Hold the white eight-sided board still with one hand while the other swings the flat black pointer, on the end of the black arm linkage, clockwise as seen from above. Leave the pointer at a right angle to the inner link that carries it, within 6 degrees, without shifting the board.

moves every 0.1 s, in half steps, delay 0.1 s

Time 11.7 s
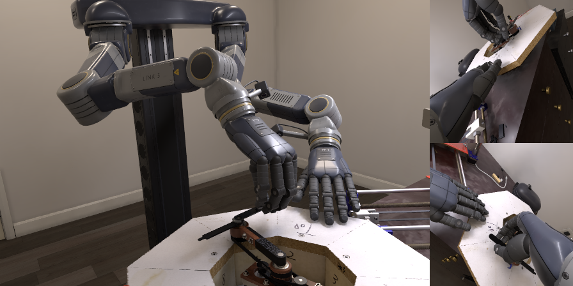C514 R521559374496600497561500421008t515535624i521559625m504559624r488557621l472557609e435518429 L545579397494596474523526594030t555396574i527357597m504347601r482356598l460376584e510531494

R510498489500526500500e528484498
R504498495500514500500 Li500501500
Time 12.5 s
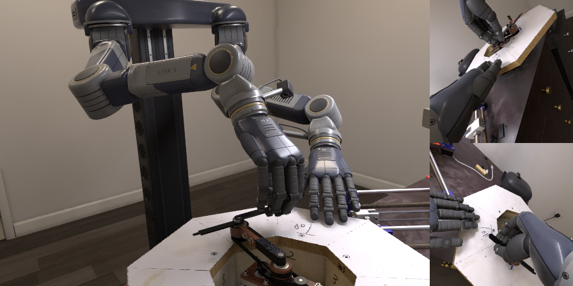C514 R522559373496600498551500414009t515535624i521559625m503559624r487558622l472557609e438516428 L545579397494596474523526594030t555396574i527358597m505346602r483356598l460376584e510531494

R502494501t500499500i500502500m500502500r500501500l500502500
R501494503t500498500i500503500m500503500r500503500l500504500 Li500501502
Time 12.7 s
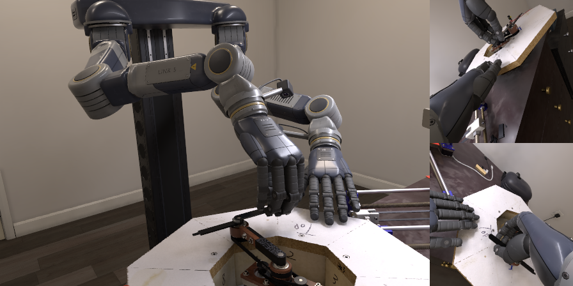C514 R522559372496600498551500414012t515533624i521560625m503560624r487557621l472557609e439515428 L545579397494596474523526594030t555396574i527358597m505346601r483356598l460376584e510531494

R501490503t500497500i500504500m500504500r500505500l500505500 L499510506m499512511r500500501
R499482502t500492500i500509500m500509500r500510500l500510500 L499506506
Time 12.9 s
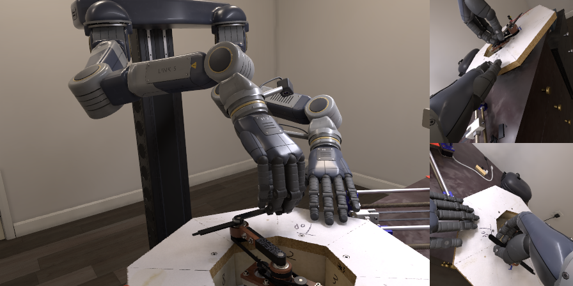C514 R522558372496600498551500414015t515532624i521562625m503562624r487560621l472560609e439515428 L545579397494597475523526594030t555396574i527357598m505347602r483355598l460376584e510531494

R498464504t500484501i500516500m500516501r500514500l500516501 L498494508i500500501
R493440505t500482501i500517500m500517501r500519500l500515501 L499476511m499512512r500499498
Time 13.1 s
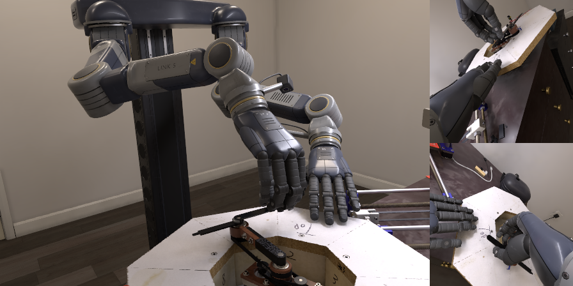C514 R522554372496600498551500414030t515525624i521570626m503570625r487568621l472569610e438514428 L545578397494597475523525594028t555396574i527358598m504349604r483355598l460376585e510531494

R477424516496500498500t500487500r500513500l500516499 L502456523i500499499m499509510r500498497
R456422528493500497500r500508500l501510499e447484490 L507442541i500498497m499505505r500498497e480494499
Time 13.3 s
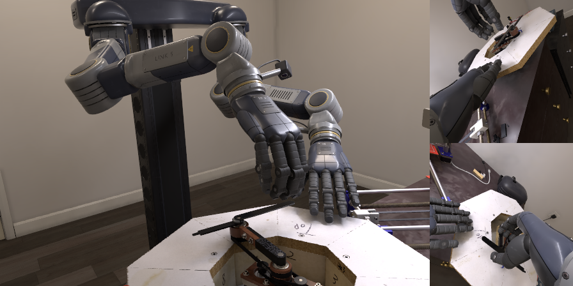C514 R518544374497600496551498414053t515513625i521581625m503581625r487580621l472581610e436512427 L546572400494597477524523594024t555396574i527357598m503357613r483356599l460376585e508530494

R434434537489500495500e425498495 L512440559m500496496r500498497e476500504
R419454545487500494500m501501500e411516506 L515448571i500499498m501493493e480508508
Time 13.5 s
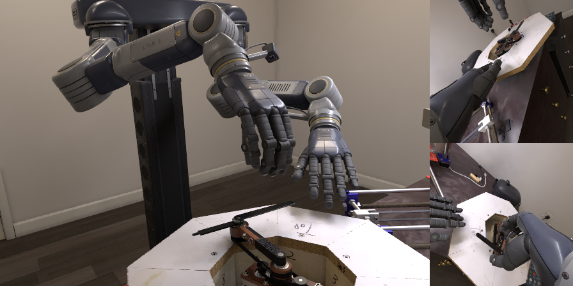C514 R513538377499600492551494414054t515512624i521582625m503581625r487582621l473584609e427511426 L547567405495597477523523594024t555396574i526358599m503357612r483357600l460376585e505531494

R424472543490500493500e418522514 L516460569i500498497m501491492e487510509
R442482534494500495500 L514472555i500498497m501493493r499498497
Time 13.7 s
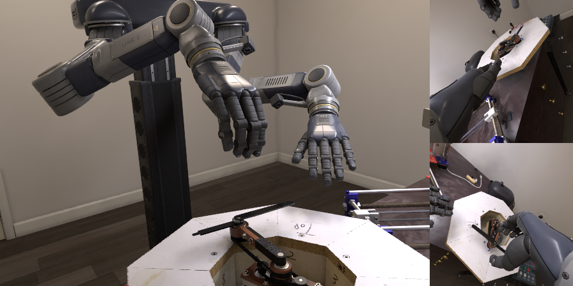C514 R504535382502599487551488415055t515512624i521582625m504582625r487582621l473585609e417514428 L548562413495597477523523594027t555396574i526359600m504350606r483357600l460376585e503532496

R466492521496500498500 L510486536
L506494516
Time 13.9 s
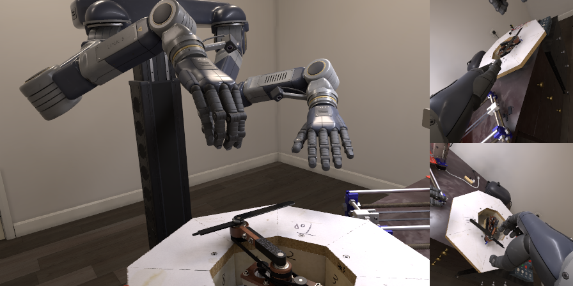C514 R500534384503599485551486415055t515512624i521582625m504582625r487582621l473585609e413515429 L550561417495597478524523594028t555396574i526359600m504349605r482358601l460376585e502533497

R498502504 L502498505m500501500
hold
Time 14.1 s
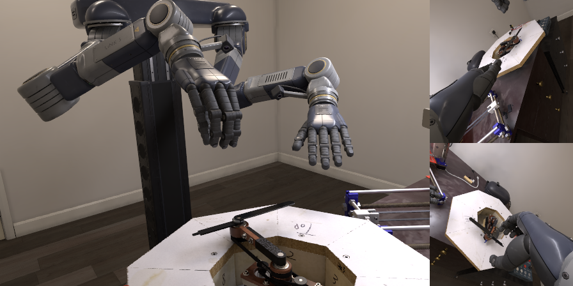C514 R500534384503599485551486415055t515512624i521582625m504582625r487582621l473585609e413515429 L550561417494597478524523595027t555396574i526359600m504350606r482358601l460376585e502533497

Lm500501500
Lm500495494
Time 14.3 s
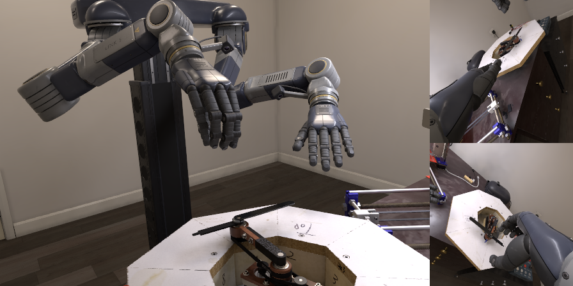C514 R500534384503599486551486415055t515512624i521582625m504582625r487582621l473585609e413515429 L550561417494597478524522595026t555396574i526359600m504352609r482358601l460376585e502533497

hold
R501498503
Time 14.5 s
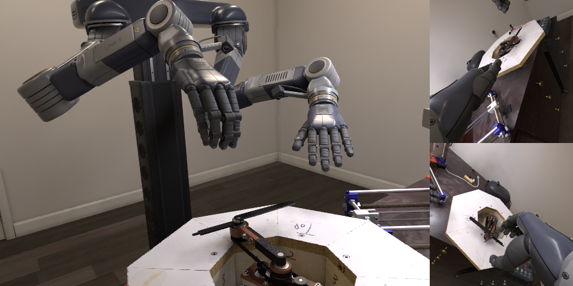C514 R499534384502599486551486415055t515512624i521582625m504582625r487582621l473585609e413515429 L550561417494597478524522595027t555396574i526359600m504350607r482358601l460376585e502533497

hold
hold
Lm500501500
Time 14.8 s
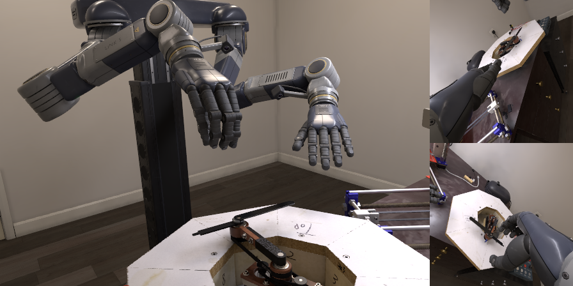C514 R500534384502599486551487415055t515512624i521582625m504582625r487582621l473585609e413515429 L550561417494597478524522595028t555396574i526359600m504350606r482358601l460376585e502533497

hold
Lm500496495
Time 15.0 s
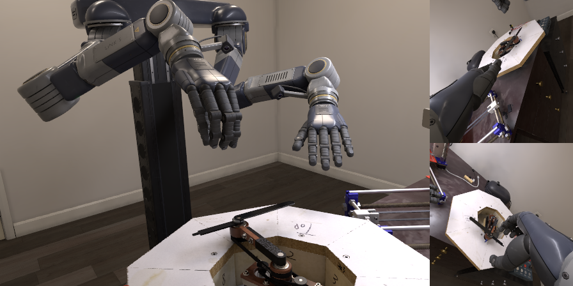C514 R500534384502599486551486415055t515512624i521582625m504582625r487582621l473585609e413515429 L550561417494597478524522595026t555396574i526359600m504353609r482358601l460376585e502533497

Lm500494493
hold
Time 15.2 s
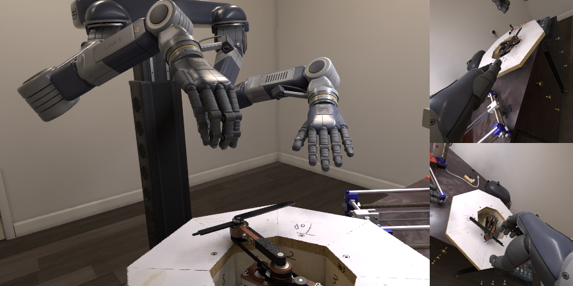C514 R500534384502599486551486415055t515512624i521582625m504582625r487582621l473585609e413515429 L550561417494597478524522595027t555396574i526359600m504350607r482358601l460376585e502533497

hold
Lm500501500
hold
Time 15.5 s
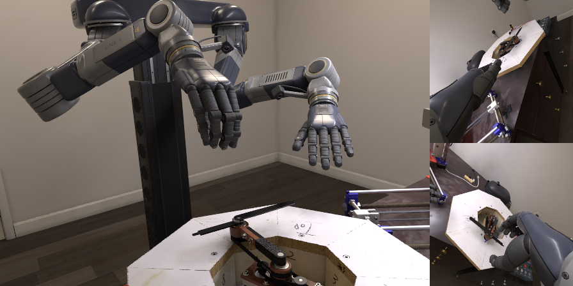C514 R500534384502599486551486415055t515512624i521582625m504582625r487582621l473585609e413515429 L550561417494597478524522595027t555396574i526359600m504350607r482358601l460376585e502533497

Lm500496495
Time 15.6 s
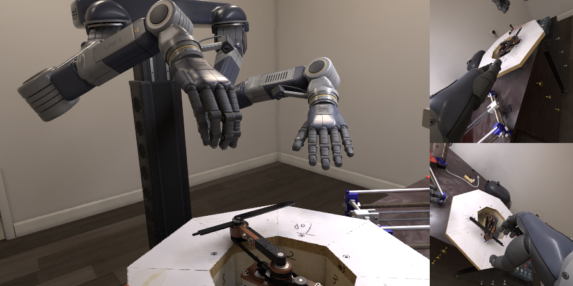C514 R500534384502599486551486415055t515512624i521582625m504582625r487582621l473585609e413515429 L550561417494597478524522595027t555396574i526359600m504351608r482358601l460376585e502533497

Lm500494493
hold
hold
Lm500501500
hold
Lm500497496
Lm500494493
Lm500494493
hold
Lm500501500
hold
Lm500497496
Lm500494493
Lm500494493
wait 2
Lm500501500
done
